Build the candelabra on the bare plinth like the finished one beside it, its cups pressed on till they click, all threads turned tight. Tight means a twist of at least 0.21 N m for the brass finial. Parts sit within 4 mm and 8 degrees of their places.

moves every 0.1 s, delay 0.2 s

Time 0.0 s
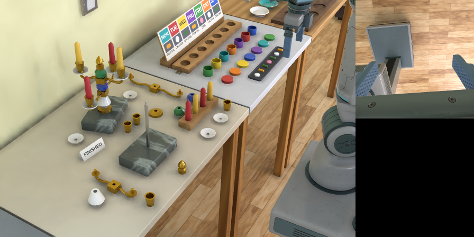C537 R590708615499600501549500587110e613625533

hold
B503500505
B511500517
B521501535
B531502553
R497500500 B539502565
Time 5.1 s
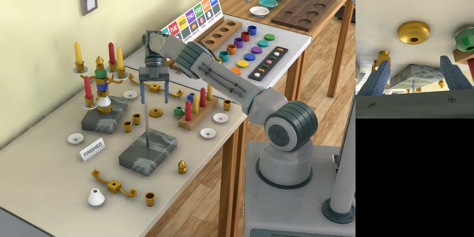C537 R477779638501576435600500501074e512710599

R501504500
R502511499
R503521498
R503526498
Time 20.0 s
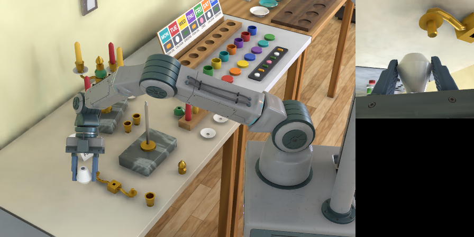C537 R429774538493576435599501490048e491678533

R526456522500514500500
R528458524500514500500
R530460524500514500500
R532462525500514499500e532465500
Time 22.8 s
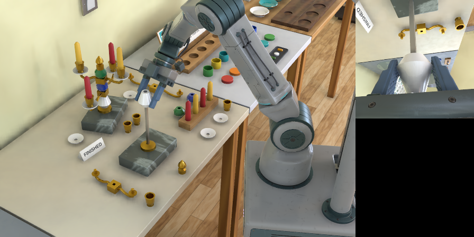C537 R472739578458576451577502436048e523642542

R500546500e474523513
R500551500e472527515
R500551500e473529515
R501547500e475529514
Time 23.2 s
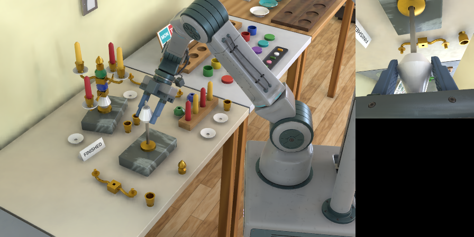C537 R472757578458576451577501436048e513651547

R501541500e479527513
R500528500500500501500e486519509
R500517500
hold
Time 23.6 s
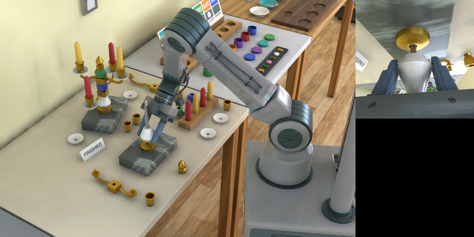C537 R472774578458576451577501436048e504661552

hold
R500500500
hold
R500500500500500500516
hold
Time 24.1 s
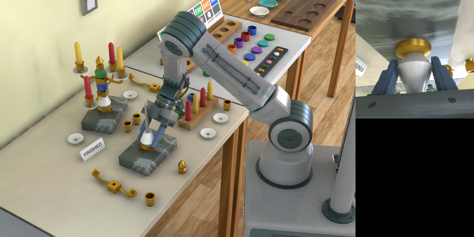C537 R472776578457576451577502436048e504663553

hold
hold
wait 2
R504496505
R509492511
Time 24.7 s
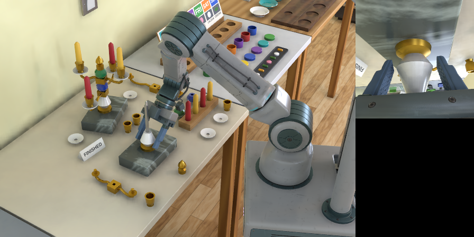C537 R472776578457576451577502436064e504663553

R513488518500501500500
R514487522500502500488
R509490531501507499500
R503494539501513498500
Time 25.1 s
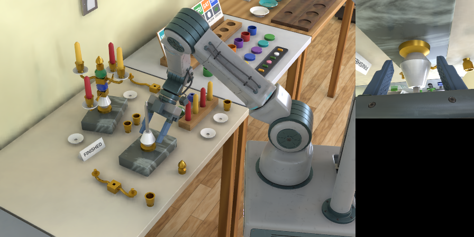C537 R477771586456576452576502435052e506661556

R499498544501517498500e500506512
R498500544502519498500
R497501543502520497500
R497502543502520497500
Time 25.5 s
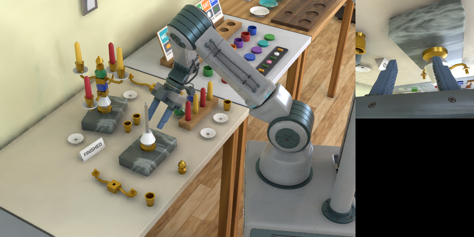C537 R477771602450578463561501420052e507662561

R497503543501520498500
R498504544501521498500e497510510
R498504543501521497500
R498504543501520497500
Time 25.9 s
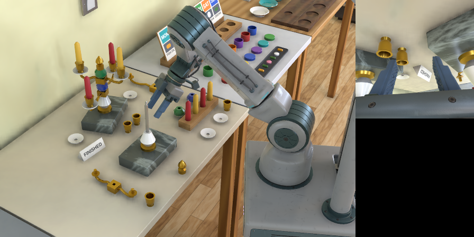C537 R476772619444580479535500406052e507665566

R498505543501520497500
R499505543501520497500
R499506543501520497500e494515509
R499506543500520497500e494517509
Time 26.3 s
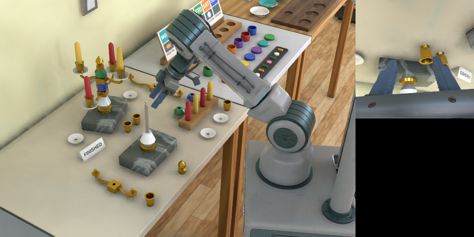C537 R475774637444583496508500400052e506670570

R500507543500520497500e495518510
R500506542500520497500e496517511
R500505542500520497500e496518511
R500505542500520497500e496520512
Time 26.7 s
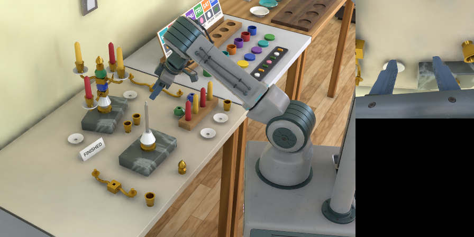C537 R475776657450586512476500403052e504677575

R501506542499520497500e497522513
R501505541499519498500e499522514
R501503534500513499500e501520514
R501502525500507499500
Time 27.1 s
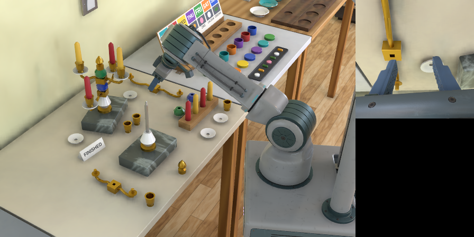C537 R475779674458588524451500413052e503686580

R500500513
R500500505501501500500
hold
hold
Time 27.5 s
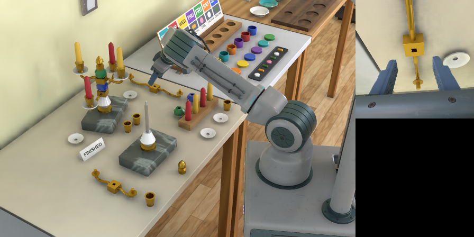C537 R476779679459588525448500415052e503691584

R500500499
hold
R499505500
R496515500
R496523500
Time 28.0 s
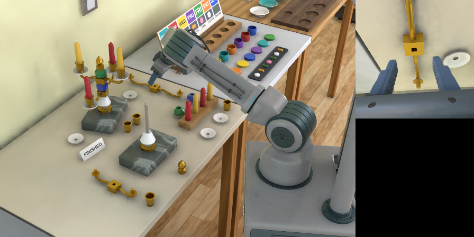C537 R475779678459587526448501415052e503691584

R497524500
R499519500
R500512500
R501506500
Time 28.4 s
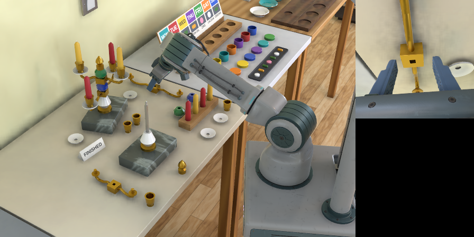C537 R474788679459587526448500415052e503696586

R500502500
hold
R500501500500500500471
hold
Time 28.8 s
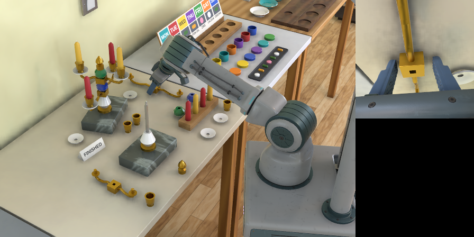C537 R474790678459587526448500415052e503697586

hold
hold
hold
R501500501500500500500
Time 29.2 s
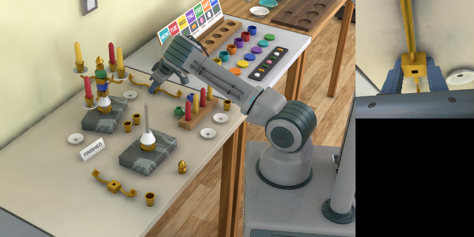C537 R474790678459587525448500415032e503697586

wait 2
R501492500
R502481497500498500500
R506466489500494500500e501475490
R512456480500489500500e504465486
R515451474500484500500e508460485
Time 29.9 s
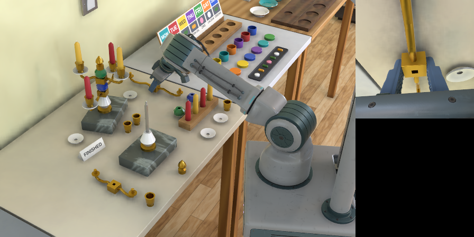C537 R475785678458588525449500414032e503691584

R515452470500481500500e511460486
R515454468499479500500e513461486
R515455466499479500500e514462485
R516456464499479500500e515464482
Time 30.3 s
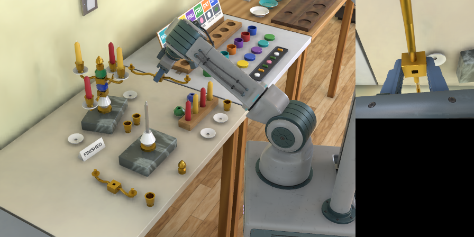C537 R481764666454588513474501404032e507675578

R515458461500479500500
R514460459500479500500
R513461457499479500500
R512463455499479500500
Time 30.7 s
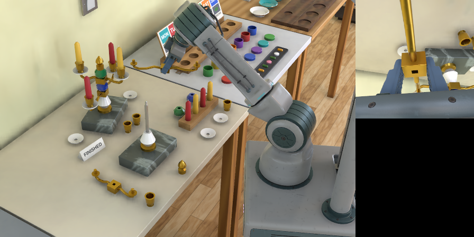C537 R487750653452588501499501400032e514661570

R510466452499479500500e516471472
R507471449500479500500
R505475447500479500500
R501479445499479500500
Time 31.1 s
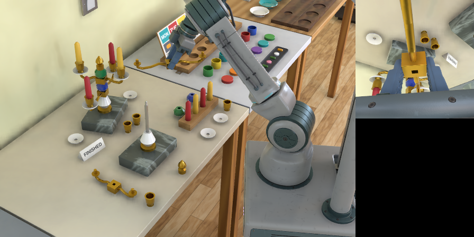C537 R491735634454588487528500404032e521648559

R497483443499479500500
R491490443499478500500e515484471
R486496444500478500500
R480501447500479500500
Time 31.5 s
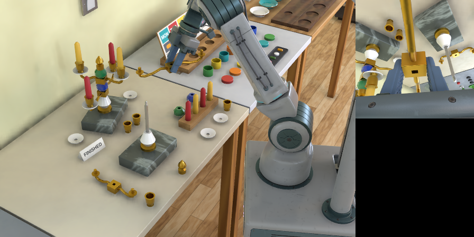C537 R491728612459588474554501416032e529639546

R475503449500480500500
R471505454499481500500
R469506459499483500500
R473505470500489500500
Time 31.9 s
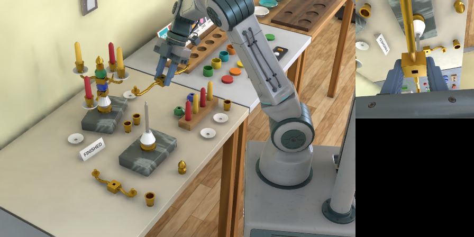C537 R481729588470588463578500438032e530637538

R481503480500495500500
R490500491
hold
hold
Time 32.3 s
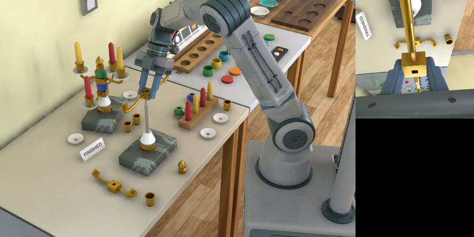C537 R472731579474588460584500446032e528638535

hold
R502502500500499500500e496502499
R502505500
R502508500
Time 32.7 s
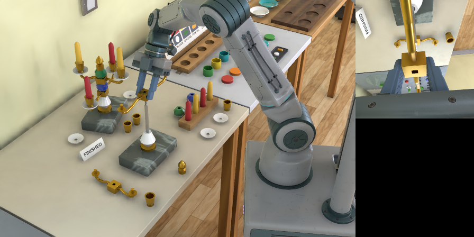C537 R472731579474588460584500446032e527639535

R501508501
R501507501
R500506500
hold
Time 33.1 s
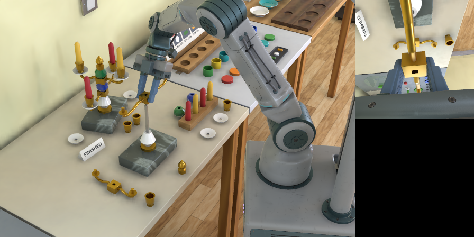C537 R473734579475588459585500447032e525640535

hold
hold
R500504500501500500500
R500509500502500499500
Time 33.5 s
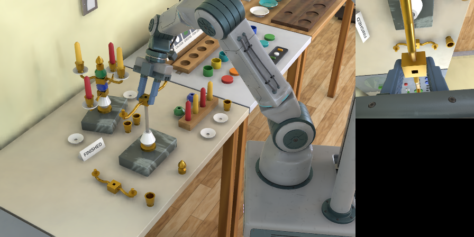C537 R473735579475588460585500447032e525640536

R500517500
R500524500
R500535501
R500543501
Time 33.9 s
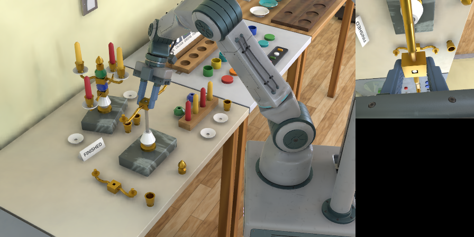C537 R473742579475589461585500447032e522642536

R500545500e475521508
R500540500e477521507
R501529500
R501517500
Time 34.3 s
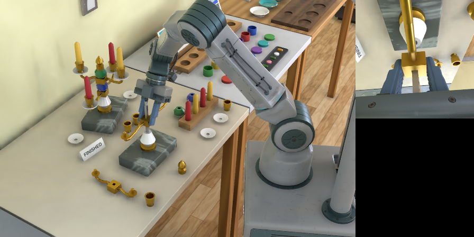C537 R473761579476589461585500447032e512650539

R500506500
R500501500
hold
hold
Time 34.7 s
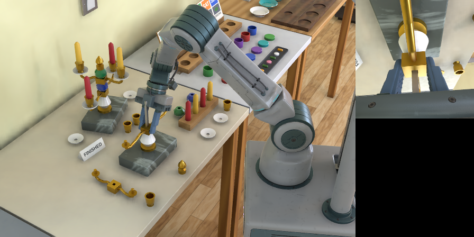C537 R473764579475589461585500447032e510653541

R500502500500500500514
hold
hold
hold
hold
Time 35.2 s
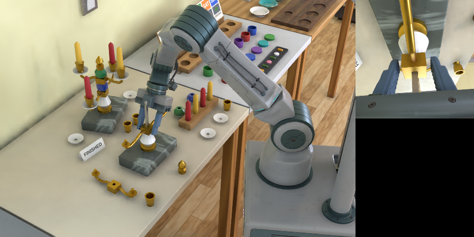C537 R473765579475589461585500447046e510653541

hold
R503496505
R507491511
R511487518
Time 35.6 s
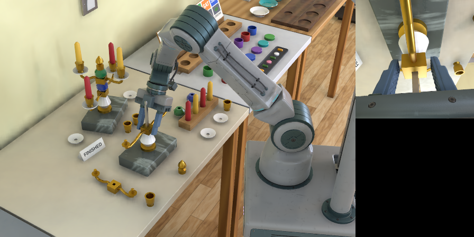C537 R473764579475589461585500447046e510653541

R514484521500499500516
R516476526500494500500
R519470531500488500500
R520473538500484500500
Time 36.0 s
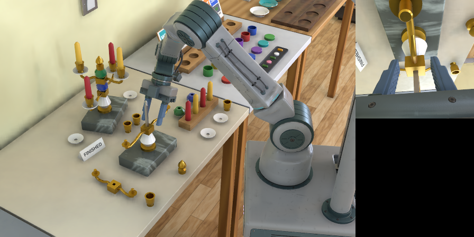C537 R479755590477589460587501452062e513650545

R520481543499481500500e497512529
R519492548499480499500
R519501550500480499500
R519509550500481500500
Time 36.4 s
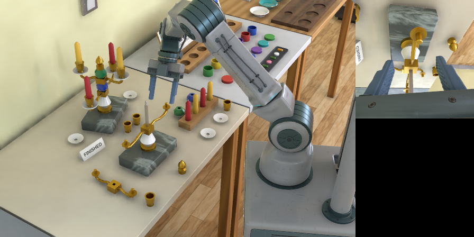C537 R487749608489588455597500476062e513654557

R519514548499480501500
R518518548499480500500
R518521547500480500500
R518523545500481500500e499538537
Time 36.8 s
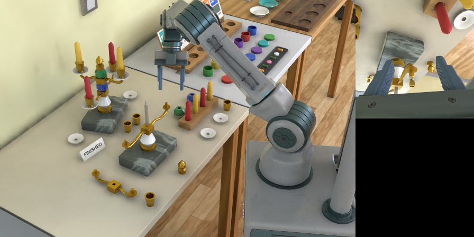C537 R494754625501588452600500501062e512666574

R520525544500481500500
R520528542500481500500
R521530540500481500500
R523532536500481500500
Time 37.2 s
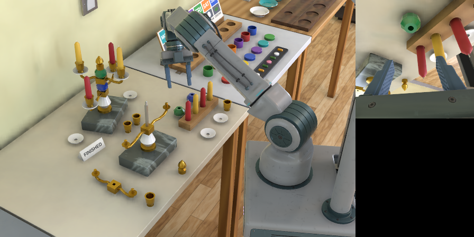C537 R502764644514588454596500528062e513682590

R524531531500483500500
R520525521500489500500
R515517511500495500500
R508509504501498500500
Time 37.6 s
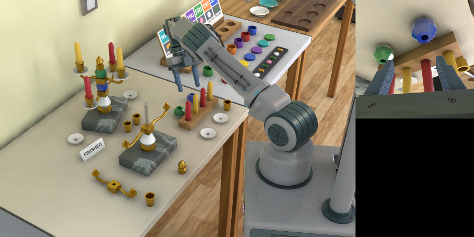C537 R511776656524587458587500549062e517695600

hold
hold
hold
R500505500
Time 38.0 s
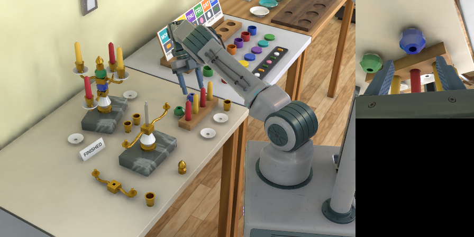C537 R513779657525588459586500551062e517696601

R500511501
R500520501
R499525501
R500523500
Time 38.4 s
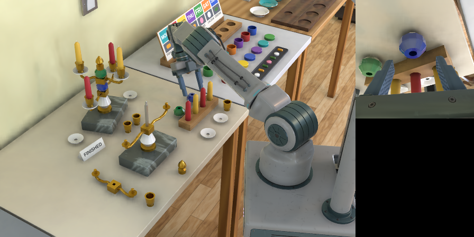C537 R513784658525588459586500551062e517699602

R500516500
R500507501
R500503500
hold
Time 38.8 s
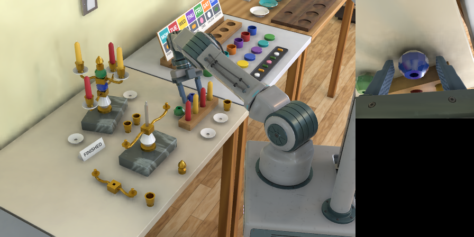C537 R513790658525588459586500551062e517704603

R500499500500500500475
R500499500
hold
hold
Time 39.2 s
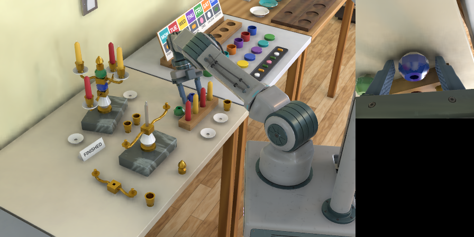C537 R513790658524588459586500551041e517704603

hold
R500500500500500500494
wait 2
R500492500
R499483498e496490494
R493471488
R486465477
